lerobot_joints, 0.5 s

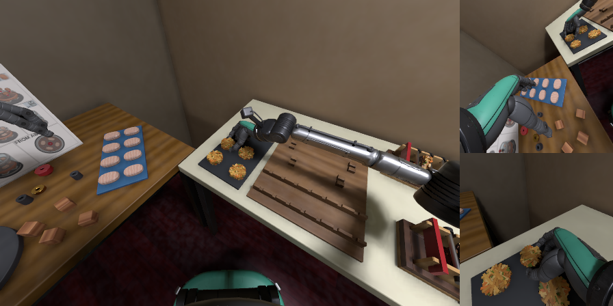R joints 68 45 -74 103 50 -41 75, 559 -21 24, -1 59 -80, 100 3 1, 33, tips 15 13 124, 15 80 126, 6 43 74, -10 40 66, -22 39 60. L joints 70 123 -49 126 124 -60 -20, 346 394 220, 0 -1 -100, -90 43 0, 96, tips 15 12 123, 21 -106 124, 4 -106 125, -13 -107 122, -28 -104 102. Torso joints 234. Base. Camera 143 -3 424, 67 -2 -74, -3 -100 0
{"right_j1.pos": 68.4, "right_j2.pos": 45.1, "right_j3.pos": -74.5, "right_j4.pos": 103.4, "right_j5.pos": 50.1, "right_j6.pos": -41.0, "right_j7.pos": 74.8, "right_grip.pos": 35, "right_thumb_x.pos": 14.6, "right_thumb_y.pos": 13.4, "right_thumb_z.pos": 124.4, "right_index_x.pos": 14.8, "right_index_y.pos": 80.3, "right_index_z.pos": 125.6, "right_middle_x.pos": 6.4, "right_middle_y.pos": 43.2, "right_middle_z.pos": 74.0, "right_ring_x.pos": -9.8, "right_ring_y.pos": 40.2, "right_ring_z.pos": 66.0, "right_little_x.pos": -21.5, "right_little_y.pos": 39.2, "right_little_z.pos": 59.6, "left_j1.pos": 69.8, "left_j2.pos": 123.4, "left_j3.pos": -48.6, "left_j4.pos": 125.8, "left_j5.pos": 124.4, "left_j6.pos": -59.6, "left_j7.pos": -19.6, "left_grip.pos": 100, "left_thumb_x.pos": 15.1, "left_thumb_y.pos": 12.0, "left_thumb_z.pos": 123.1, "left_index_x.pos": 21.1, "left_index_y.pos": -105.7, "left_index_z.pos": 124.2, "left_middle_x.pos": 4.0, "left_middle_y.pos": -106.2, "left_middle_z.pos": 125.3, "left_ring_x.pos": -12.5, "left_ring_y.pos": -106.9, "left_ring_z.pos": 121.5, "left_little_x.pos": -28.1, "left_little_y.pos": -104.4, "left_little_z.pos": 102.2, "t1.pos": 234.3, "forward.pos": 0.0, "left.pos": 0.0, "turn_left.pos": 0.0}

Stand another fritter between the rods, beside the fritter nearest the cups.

{"right_j1.pos": 68.4, "right_j2.pos": 45.1, "right_j3.pos": -74.5, "right_j4.pos": 103.4, "right_j5.pos": 50.1, "right_j6.pos": -41.0, "right_j7.pos": 74.8, "right_grip.pos": 18, "right_thumb_x.pos": 15.3, "right_thumb_y.pos": 20.0, "right_thumb_z.pos": 123.5, "right_index_x.pos": 15.2, "right_index_y.pos": 73.2, "right_index_z.pos": 124.8, "right_middle_x.pos": 6.4, "right_middle_y.pos": 43.3, "right_middle_z.pos": 68.0, "right_ring_x.pos": -9.8, "right_ring_y.pos": 40.2, "right_ring_z.pos": 61.3, "right_little_x.pos": -20.8, "right_little_y.pos": 39.2, "right_little_z.pos": 55.1, "left_j1.pos": 69.9, "left_j2.pos": 123.5, "left_j3.pos": -48.6, "left_j4.pos": 125.8, "left_j5.pos": 124.4, "left_j6.pos": -59.6, "left_j7.pos": -19.6, "left_grip.pos": 100, "left_thumb_x.pos": 15.1, "left_thumb_y.pos": 12.0, "left_thumb_z.pos": 123.1, "left_index_x.pos": 21.1, "left_index_y.pos": -105.7, "left_index_z.pos": 124.2, "left_middle_x.pos": 4.0, "left_middle_y.pos": -106.2, "left_middle_z.pos": 125.3, "left_ring_x.pos": -12.5, "left_ring_y.pos": -106.9, "left_ring_z.pos": 121.5, "left_little_x.pos": -28.1, "left_little_y.pos": -104.4, "left_little_z.pos": 102.2, "t1.pos": 234.3, "forward.pos": 0.1, "left.pos": 0.1, "turn_left.pos": 0.0}
